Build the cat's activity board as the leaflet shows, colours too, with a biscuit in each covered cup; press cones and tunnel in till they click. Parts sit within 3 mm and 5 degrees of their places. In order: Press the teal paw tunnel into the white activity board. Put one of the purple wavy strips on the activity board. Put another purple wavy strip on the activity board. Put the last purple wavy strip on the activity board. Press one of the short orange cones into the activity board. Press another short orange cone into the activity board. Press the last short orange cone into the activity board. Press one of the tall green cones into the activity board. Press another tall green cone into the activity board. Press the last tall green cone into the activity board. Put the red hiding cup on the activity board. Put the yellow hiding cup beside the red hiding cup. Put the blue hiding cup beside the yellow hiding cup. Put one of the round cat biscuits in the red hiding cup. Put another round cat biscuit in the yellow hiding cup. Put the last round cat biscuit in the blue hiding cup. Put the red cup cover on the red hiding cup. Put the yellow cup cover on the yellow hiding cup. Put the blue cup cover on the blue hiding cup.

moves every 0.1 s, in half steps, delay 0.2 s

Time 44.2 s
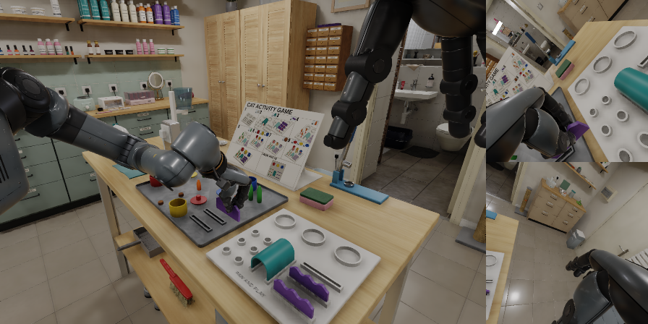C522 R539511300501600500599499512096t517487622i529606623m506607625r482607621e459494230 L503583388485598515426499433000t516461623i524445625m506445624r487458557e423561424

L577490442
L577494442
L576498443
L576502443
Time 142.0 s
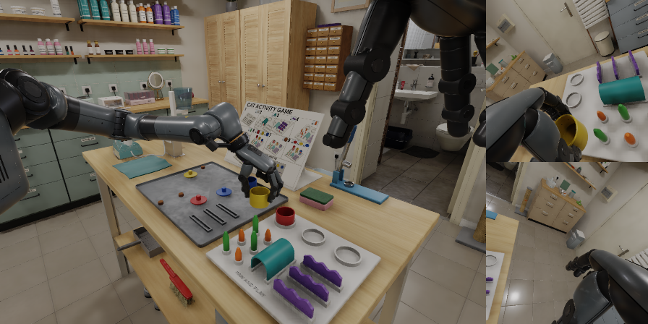C522 R539511301501600500599499512096t517487622i529606623m506607625r482607621e459494230 L522581400499600500401499517045t516483623i526422625m506421625r486457556e414547440

L596510461503466499500
L591522461503468499500
L565538469501474498500
L534552482501482498500
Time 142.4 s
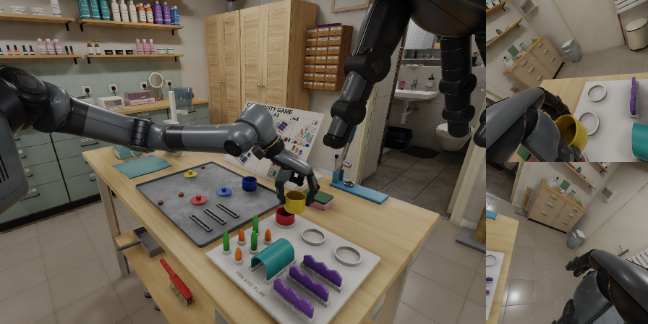C522 R539511301501600500599499512096t517487622i529606623m506607625r482607621e459494230 L544582392499600500400499491045t516483623i526422625m506421625r486457556e434549423

L510550495501490498500
R492498504 L498538499
L494522500
hold
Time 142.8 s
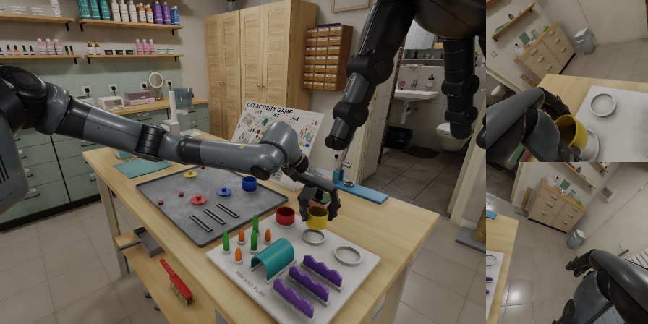C522 R540511300501600500599499512096t517487622i529606623m506607625r482607621e459494230 L552592389500600500402499480045t516483623i526422625m506421625r486457556e438552417

L494504498
R497500495 L495502496
L495504496
L493516496
